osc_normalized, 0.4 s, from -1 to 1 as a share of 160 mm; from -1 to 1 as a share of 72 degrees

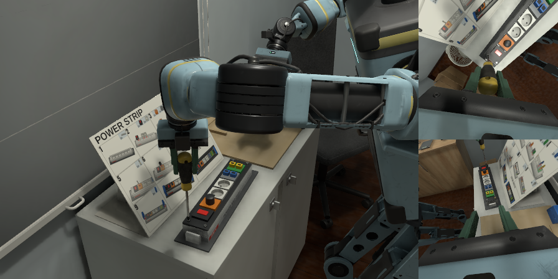R 359 -272 249, 21 76 -62, 96 -27 0, 46. L 500 174 214, 1 -1 -100, -97 -22 0, 33. Base. Camera 270 922 753, 19 -84 -51, -98 -21 -2

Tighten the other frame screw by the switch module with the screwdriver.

[0.000, 0.000, 0.000, 0.000, 0.000, 0.000, 0.17, -0.007, 0.002, -0.001, 0.000, -0.002, -0.644, 1.00, 0.000, 0.000, 0.000]
